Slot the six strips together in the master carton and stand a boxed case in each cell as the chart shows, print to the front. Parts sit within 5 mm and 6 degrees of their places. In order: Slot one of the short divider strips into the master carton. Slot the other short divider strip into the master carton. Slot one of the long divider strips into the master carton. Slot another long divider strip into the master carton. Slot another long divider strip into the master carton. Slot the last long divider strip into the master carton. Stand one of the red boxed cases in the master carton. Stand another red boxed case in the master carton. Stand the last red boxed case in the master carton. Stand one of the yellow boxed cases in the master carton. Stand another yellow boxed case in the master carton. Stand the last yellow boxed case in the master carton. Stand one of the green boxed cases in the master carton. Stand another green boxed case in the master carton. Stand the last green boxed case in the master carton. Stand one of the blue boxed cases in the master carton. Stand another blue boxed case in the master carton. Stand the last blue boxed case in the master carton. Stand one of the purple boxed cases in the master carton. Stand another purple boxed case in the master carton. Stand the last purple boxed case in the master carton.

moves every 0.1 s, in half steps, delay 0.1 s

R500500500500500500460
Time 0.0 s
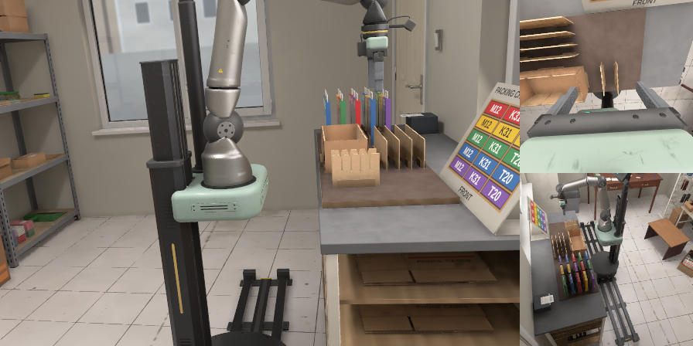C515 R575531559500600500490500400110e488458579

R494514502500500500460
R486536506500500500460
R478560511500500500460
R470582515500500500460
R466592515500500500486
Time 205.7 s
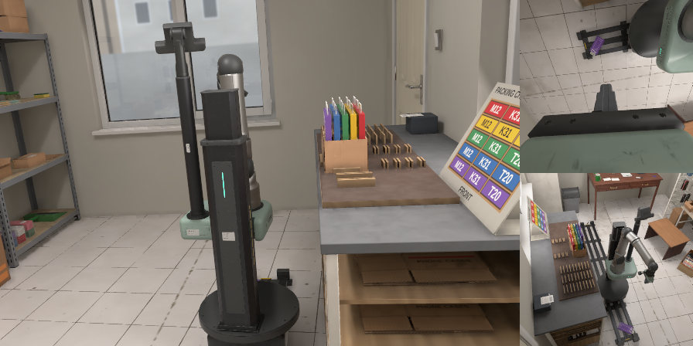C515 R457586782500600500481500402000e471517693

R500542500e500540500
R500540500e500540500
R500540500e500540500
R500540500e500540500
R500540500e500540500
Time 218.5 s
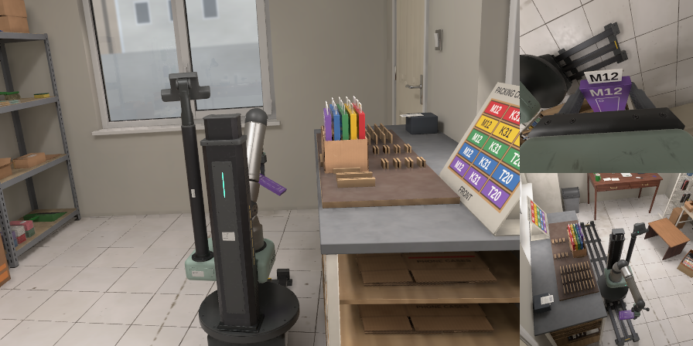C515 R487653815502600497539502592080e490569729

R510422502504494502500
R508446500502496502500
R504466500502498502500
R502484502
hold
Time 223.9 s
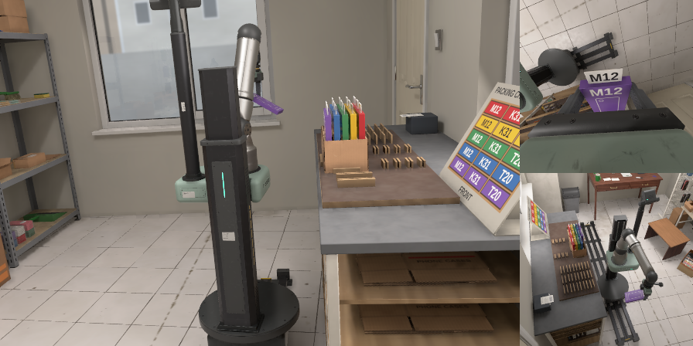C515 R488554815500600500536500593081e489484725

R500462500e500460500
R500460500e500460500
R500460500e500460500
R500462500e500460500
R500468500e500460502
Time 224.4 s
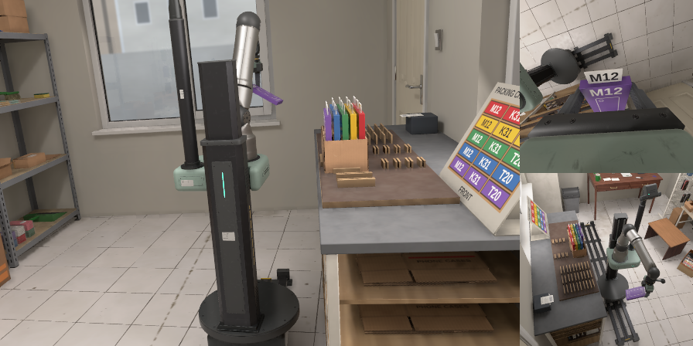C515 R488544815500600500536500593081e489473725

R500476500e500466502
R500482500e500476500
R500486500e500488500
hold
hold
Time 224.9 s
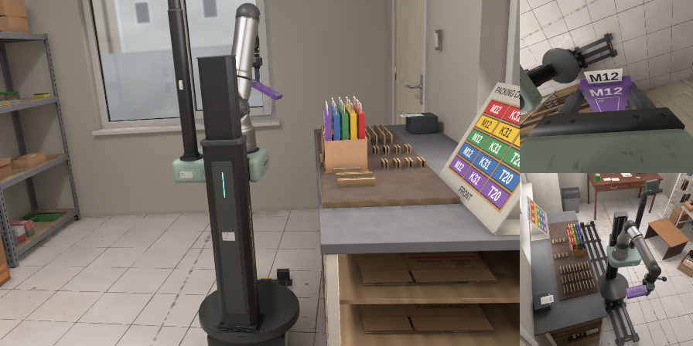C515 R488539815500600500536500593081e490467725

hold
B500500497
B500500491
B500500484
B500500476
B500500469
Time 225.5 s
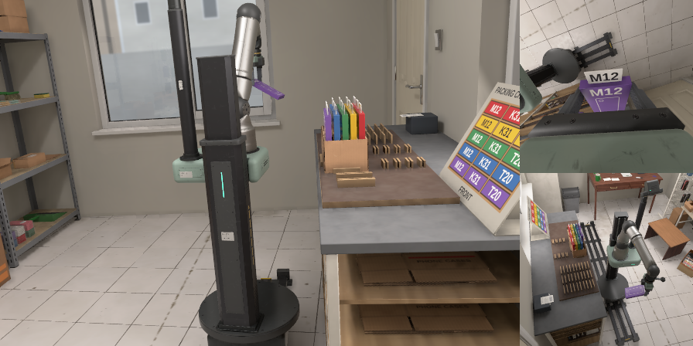C515 R493539814500600500539500592081e492467724

B500500462
B500500456
B500500449
B500500443
B500500438
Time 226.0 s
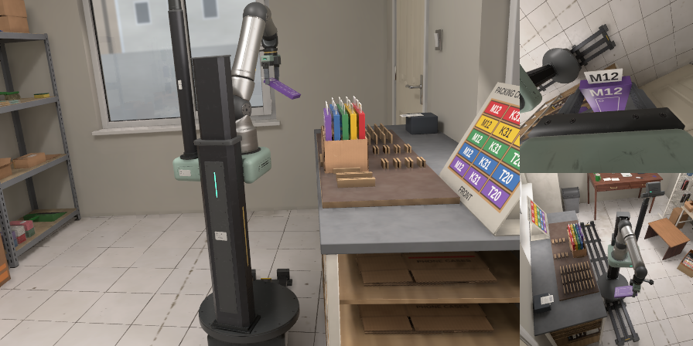C515 R516539808500600500554500584081e500467719

B500500434
B500500430
B500500427
B500500424
B500500421
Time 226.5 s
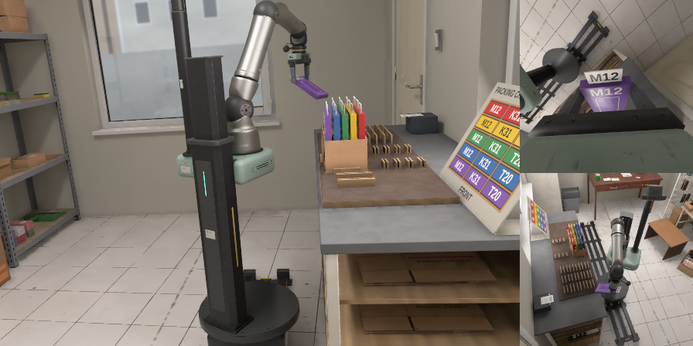C515 R550539791500600500575500567081e511467709

B500500419
B500500419
B500500418
B500500419
B500500420
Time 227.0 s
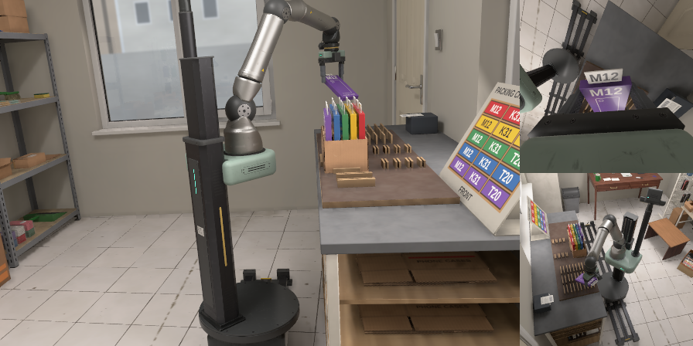C515 R581539760500600500592500540081e519467695

B500500422
B500500425
B500500428
B500500432
R500500500498500500500 B500500436
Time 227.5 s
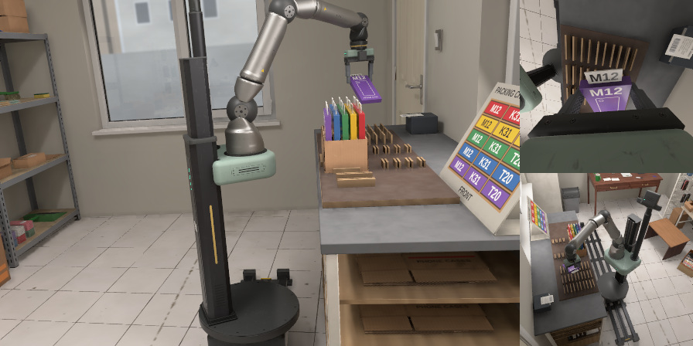C515 R601539724500600500599500512081e522467680

B500500441
B500500446
B500500452
B500500459
B500500465
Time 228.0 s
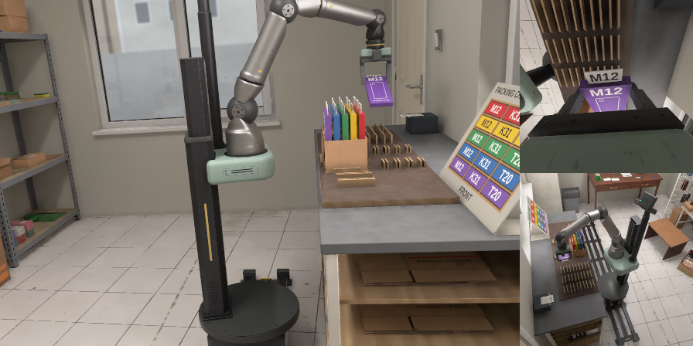C515 R608539695500600500600500490081e522467669

B500500472
B500500479
B500500487
B500500494
hold
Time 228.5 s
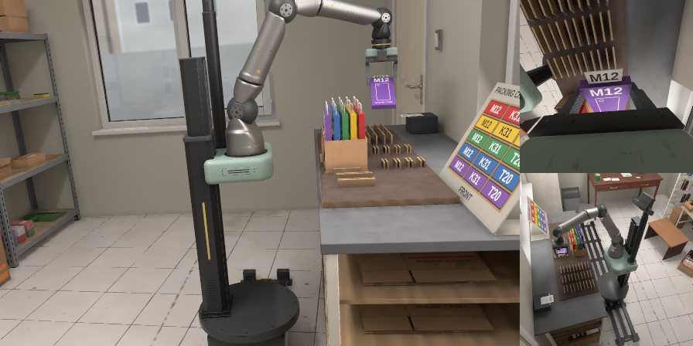C515 R609539684500600500598500482081e522467666

hold
R502510494514498498500
R506518486530498497500
R507520480536498495500
R506520484536498495500
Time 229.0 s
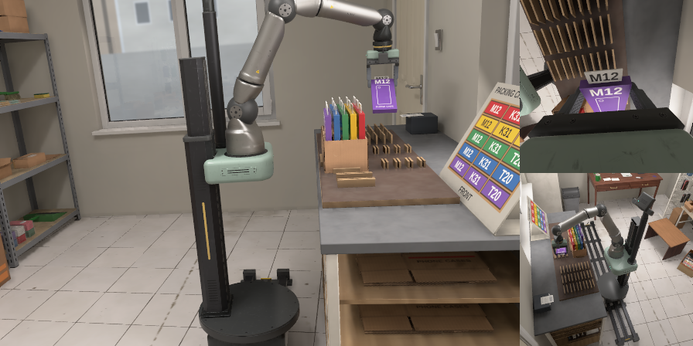C515 R610542682501599514599501483081e521468660

R506518484536498495500
R506518482536498495500
R506518482536498495500
R506518484536498495500
R506518482536498495500
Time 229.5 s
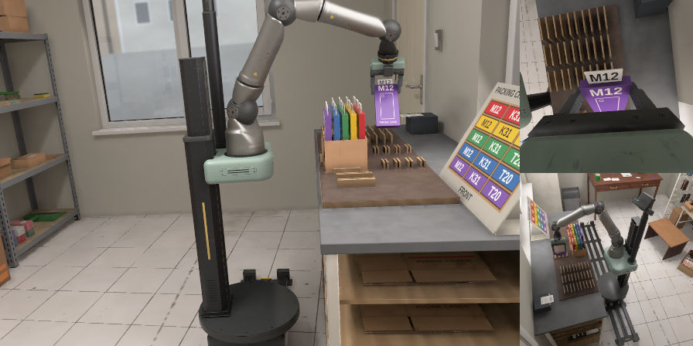C515 R612547677505588547599501486081e522471647

R504516482536496495500
R506514482536496495500
R506514484536498495500
R504512486536498497500
R502510488534498497500
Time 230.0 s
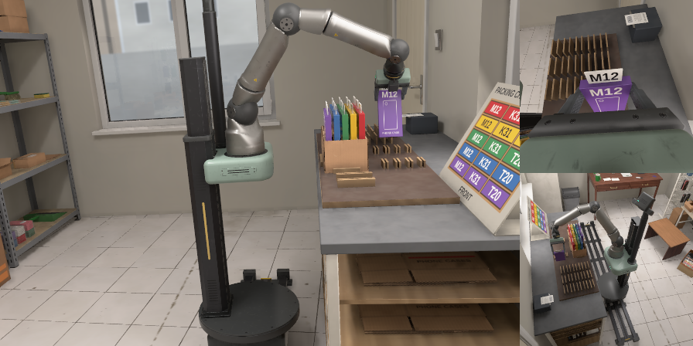C515 R614551673508569572599501489081e524479634

R504510488528498497500
R502512488520498497500
R502518490510500498500
R502522492
R500524496
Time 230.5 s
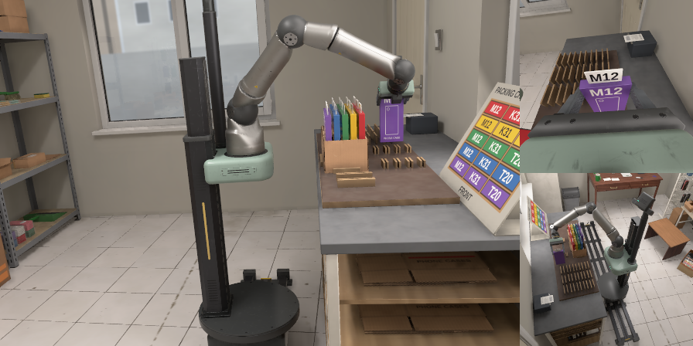C515 R614555669508550586600501490081e527489622

R500520498
R500512500
R500504500
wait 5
R500500498
hold
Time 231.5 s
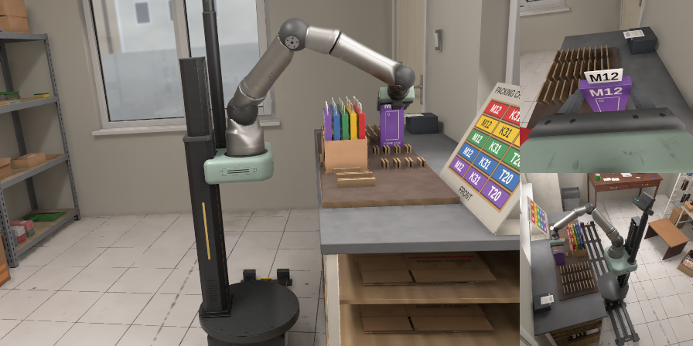C515 R615559669508550586600500490081e528490622

hold
hold
R500502500500500500523
hold
hold
hold
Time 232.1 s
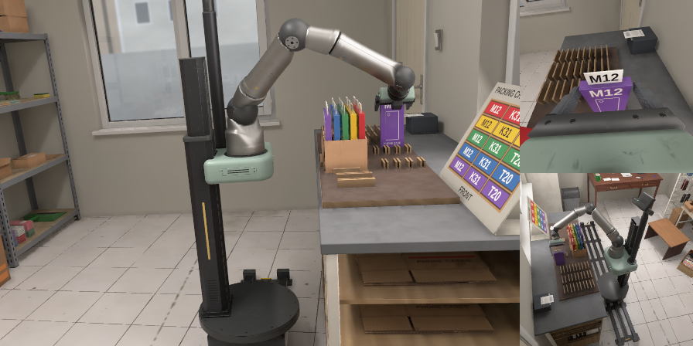C515 R615559669508550586600501490104e528491622

R498492488
R497480468
R495472456
R497472458
R499476470496506504500
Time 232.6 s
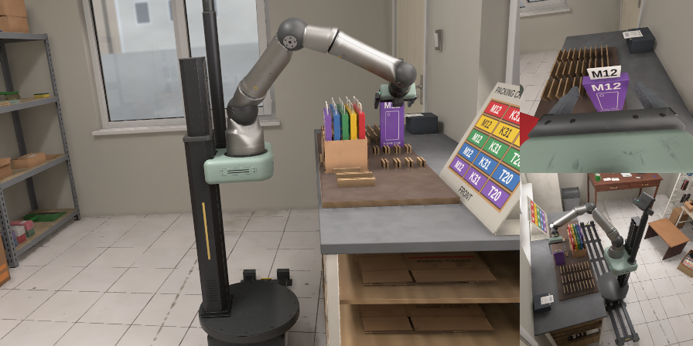C515 R614554662508550586600501490104e526490620

R500482484490518512500
R502484494488526516500
R504486498486528518500
R504488498486528518497
R504486502486526516500
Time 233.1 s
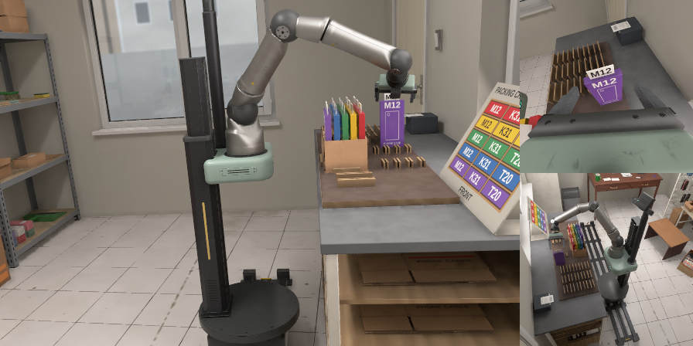C515 R614550658518561578595511470104e521480629

R502486500486526516500
R502488500486528518497
R502488500486528518500
R502488502486528518500
R502488500486528518497
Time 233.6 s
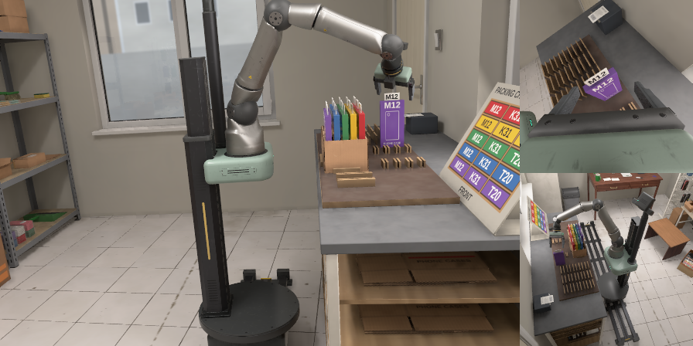C515 R615546658525574563581520444101e516472641

R502488500486528518500
R500490502484528518497
R500490504484528518500
R500492506486528518497
R502494506486528518500
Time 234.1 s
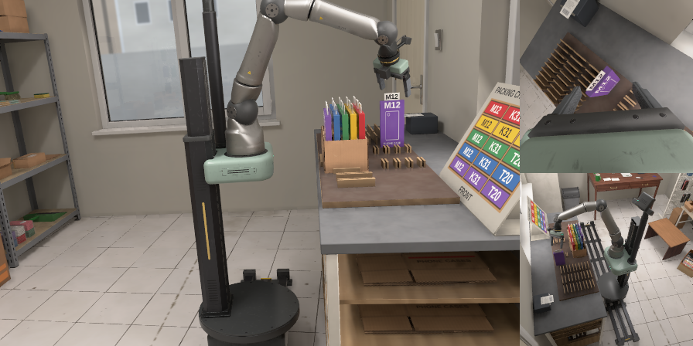C515 R615543659526586544558522422092e515467651

R500492508486528518497
R500494508486528518500
R500496508484528518497
R500498512484528518500
R498498514486528518497
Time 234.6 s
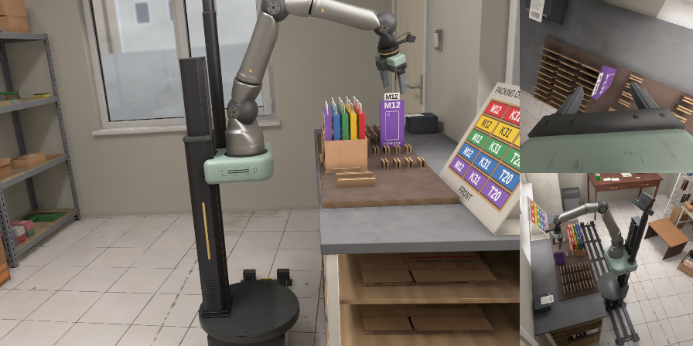C515 R615542661520595524531517406086e516466659

R498500514486528518500
R500500514486528518497
R500500518485528520500
R498502516486528518497
R498502516486526516500
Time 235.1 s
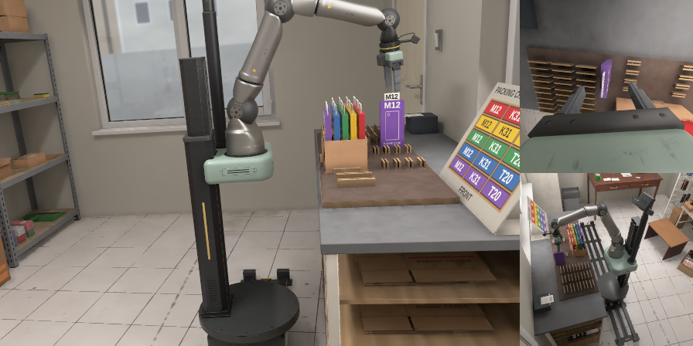C515 R615542665507600507502506400077e522467665

R498500512490518512497
R500502506496508506500
R500500500498502502497
hold
R500500500500500500497
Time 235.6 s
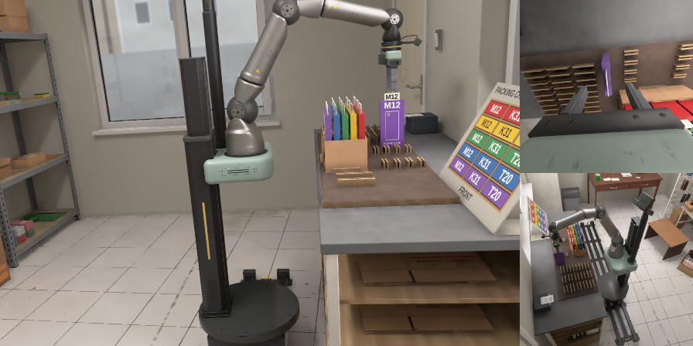C515 R614542667500600500490500400071e525469667

hold
R500500500500500500497
hold
R500500500500500500497
hold
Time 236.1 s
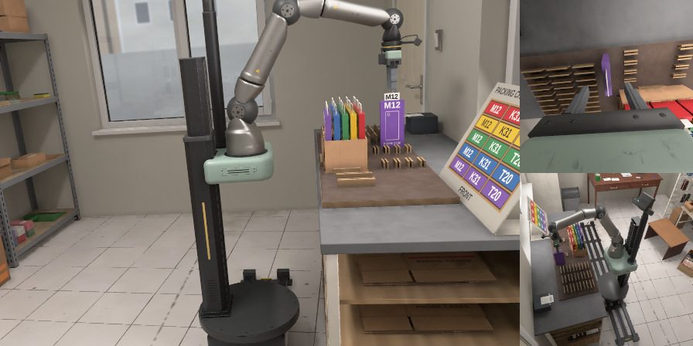C515 R614542667500600499490499400062e525469667

R500500500500500500497
hold
R500500500500500500497
hold
R500500500500500500497
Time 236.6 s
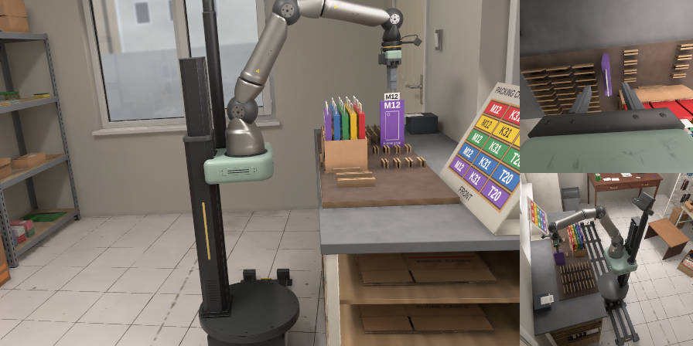C515 R614542667500600499490499400056e525469667

hold
R500500500500500500497
hold
R500500500500500500497
hold
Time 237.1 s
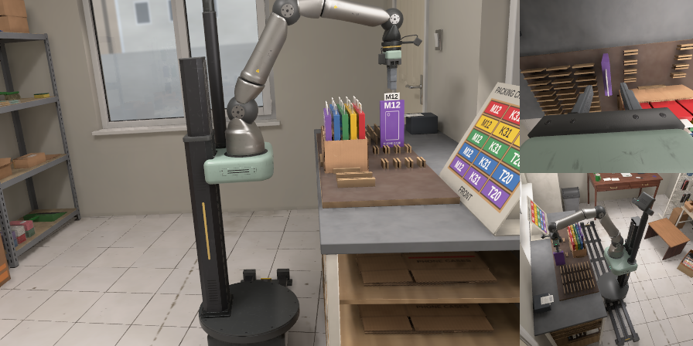C515 R614542667500600499490499400047e525469667

R500500500500500500497
hold
R500500500500500500497
hold
R500500500500500500497
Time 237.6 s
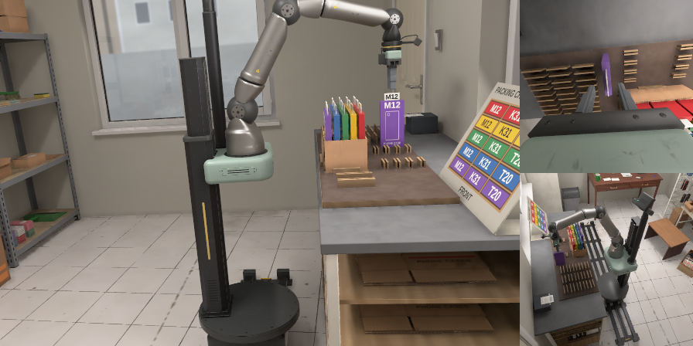C515 R614542667500600499490499400041e525469667

hold
R500500500500500500497
hold
R500500500500500500497
hold
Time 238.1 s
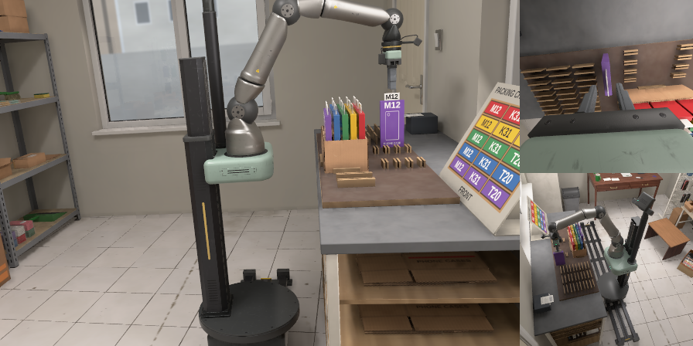C515 R614542667500600499490499400032e525469667

R500500500500500500497
hold
R500500500500500500497
hold
R500500500500500500497
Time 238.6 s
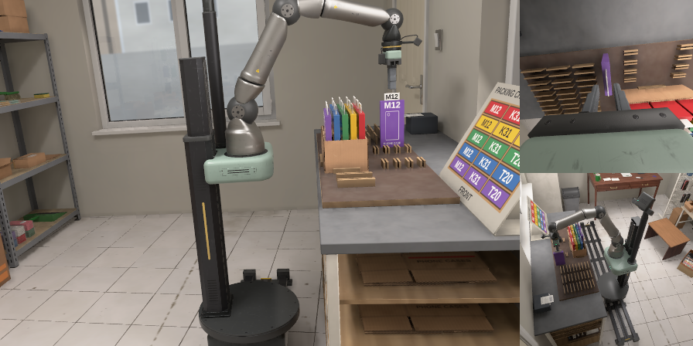C515 R614542667500600499490499400026e525469667

hold
R500500500500500500497
hold
R500512498502500500496
R498532496
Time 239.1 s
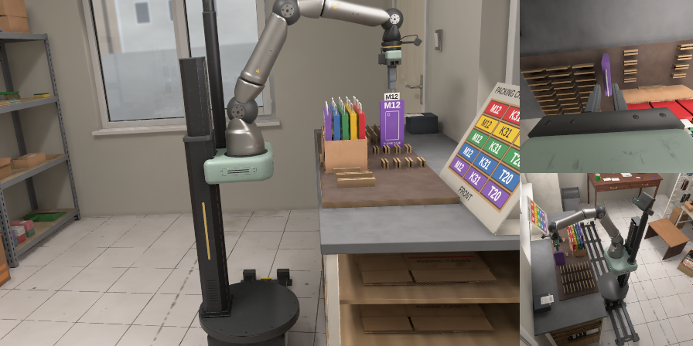C515 R614542667500600500490500400016e525469667

R498542496
R500536500
R500524500
hold
R500502500
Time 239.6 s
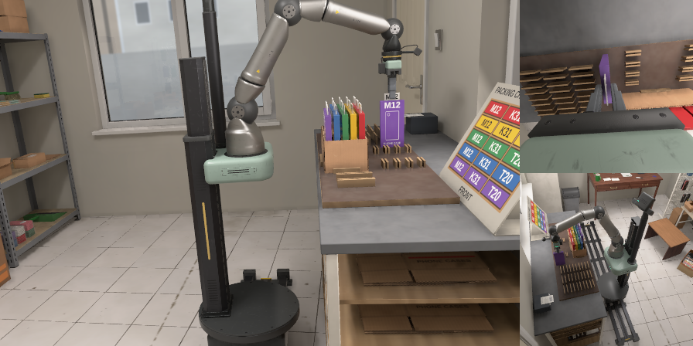C515 R614551667500600500490500400016e526470666

R500500500500500500494
hold
R498500500500500500497
hold
R500500500500500500497
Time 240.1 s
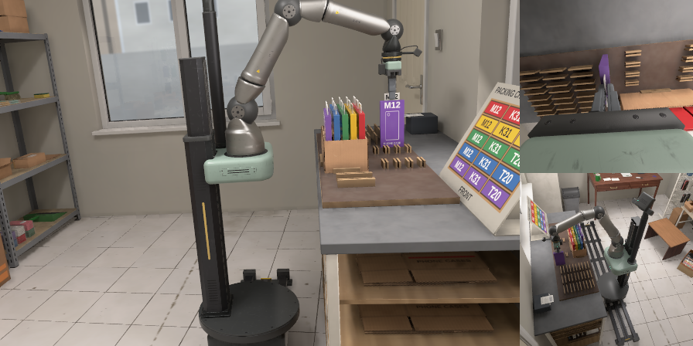C515 R614551667500600500490500400004e526469666

hold
hold
hold
R500474500
R498450502
R490442504
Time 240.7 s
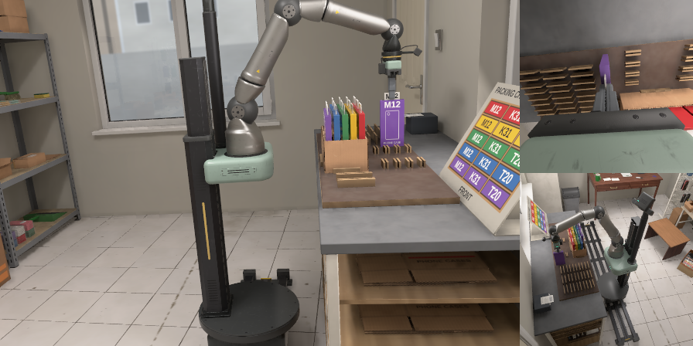C515 R614547667500600500490500400001e525469666

R482450504500502500500
R480462503500512500500
R480476505500524500500
R476482507500530500500
R470482507500534500500
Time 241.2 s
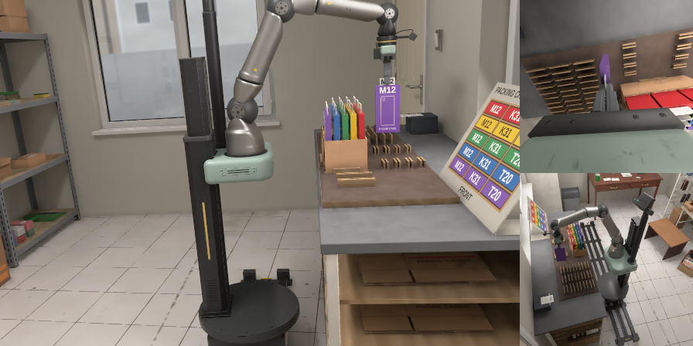C515 R610537668500600500481500402001e520466668

R464482507500536500500
R462482509500536500500
R460482511500536502500
R460482509500536502500
R460480509500536500500
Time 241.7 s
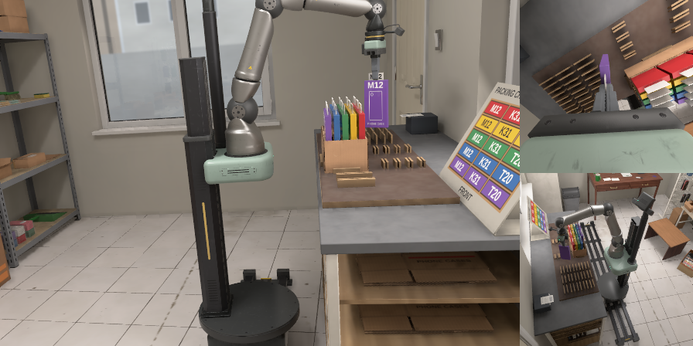C515 R600532670500600500449500414001e510462671

R458480511500536500500
R458482511500534500500
R460484509500534500500
R460486507500536500500
R460488507500536502500
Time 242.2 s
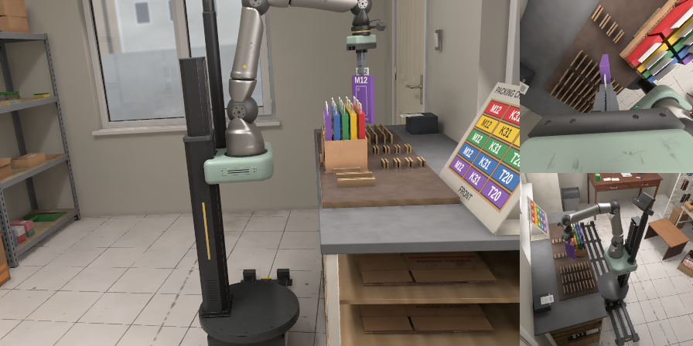C515 R587526673500600500420500439001e496458675

R454488511500536502500
R446486513500534500500
R440488512500534500500
R440492510502536500500
R440494510502536500500
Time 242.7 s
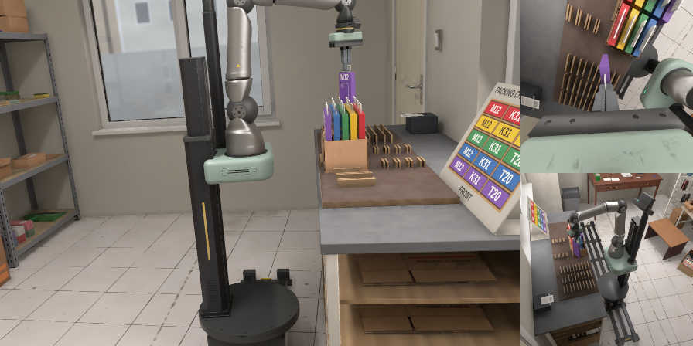C515 R573523676500600500405500470001e481457677

R438494510500536500500
R444496507500536502500
R450496497500534502500
R458496481500526500500
R463498463500518500500
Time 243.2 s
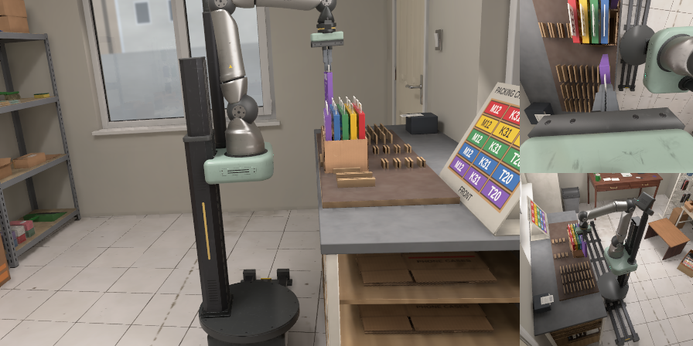C515 R557522677500600500400500503001e466458681

R478500431500510500500
R490502408
R496502406
R498502418
R500500440
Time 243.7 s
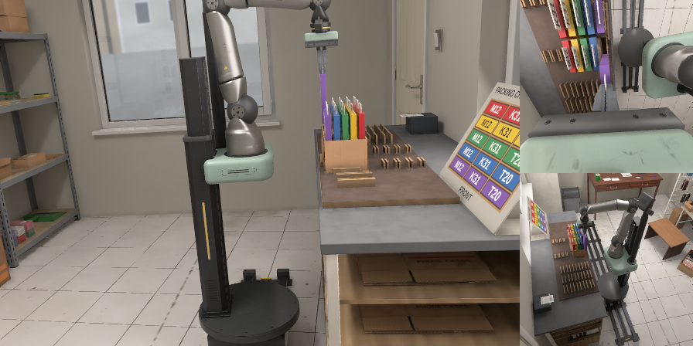C515 R553522656500600501400500510001e466458680

R501500462
R500500482
hold
R500500500
hold
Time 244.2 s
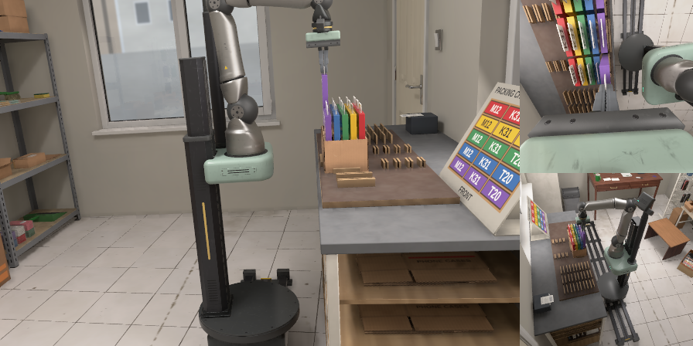C515 R553522649500600500400500510001e468458680

hold
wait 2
R500514498
R498528498
R498536498
R500544498
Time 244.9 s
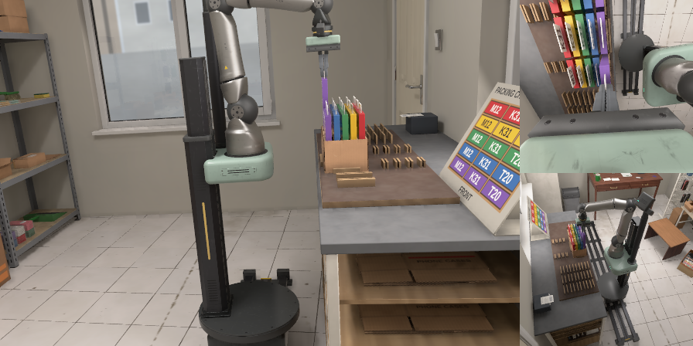C515 R552528648500600500400500510001e468457679

R500562500
R500576500
R500574500
R500560500
R500542500
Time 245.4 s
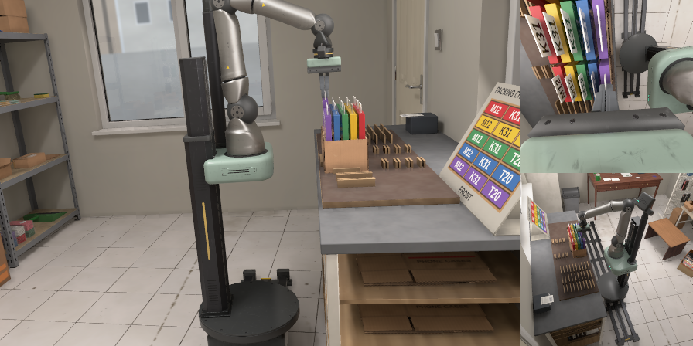C515 R553546648500600500400500510001e472457678

R500526500
R500514500
hold
hold
R500504500500500500515
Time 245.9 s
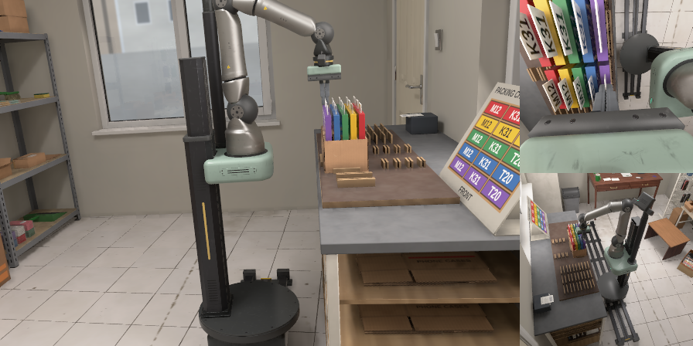C515 R553549648500600500400500510001e474457678

hold
hold
hold
R500486500
R500466500
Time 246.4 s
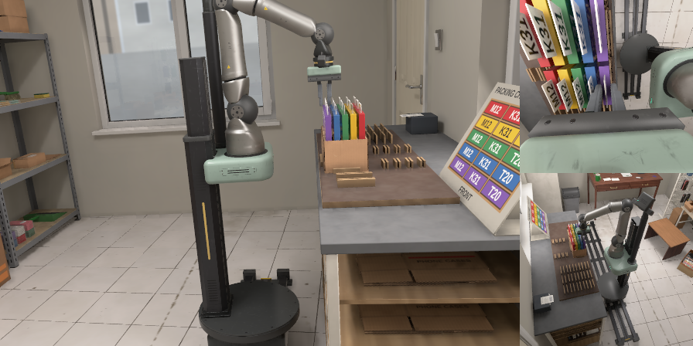C515 R552550648500600500400500510016e474457677

R498444500500500500540
R496424500500500500540
R488412502500500500540
R478410503500500502511
R474418503
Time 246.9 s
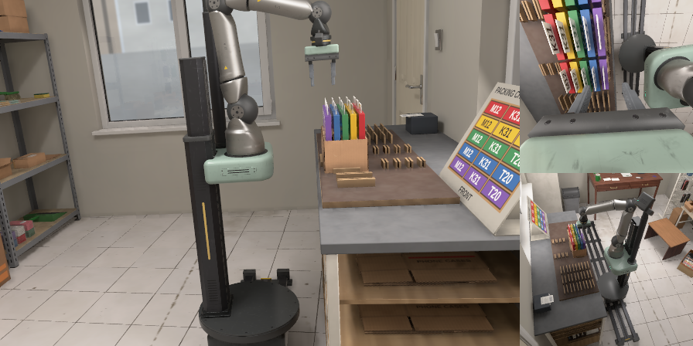C515 R550528649500600500400500510060e465458680

R476432501
R480448501
R486464502
R494482500
R498494500
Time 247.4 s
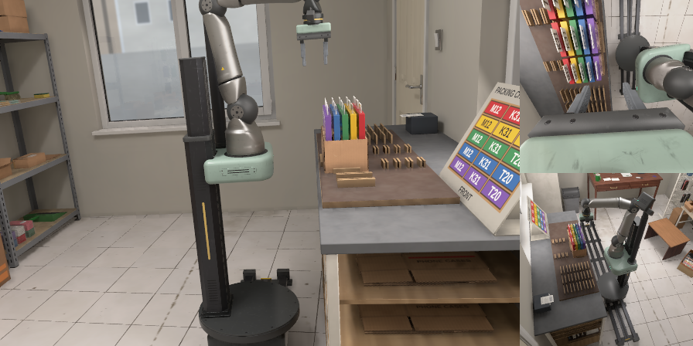C515 R545515649500600500400500510060e461459682

hold
R500500500
hold
hold
hold
hold
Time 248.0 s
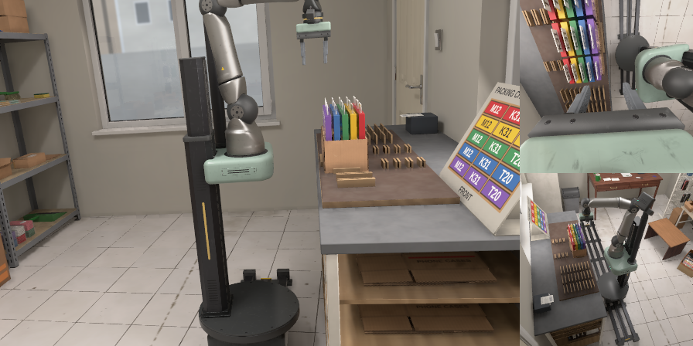C515 R545515649500600500400500510060e461459682

hold
hold
hold
hold
hold
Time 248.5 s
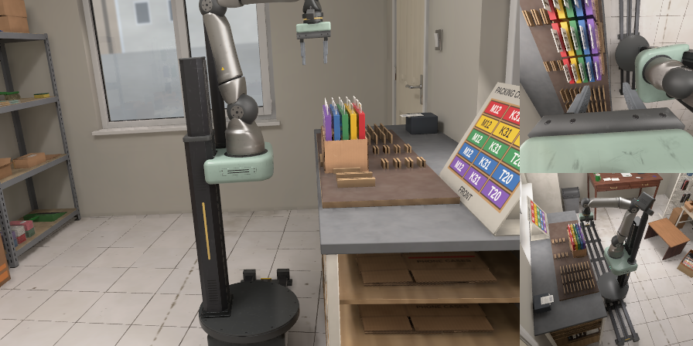C515 R545515649500600500400500510060e461459682

done
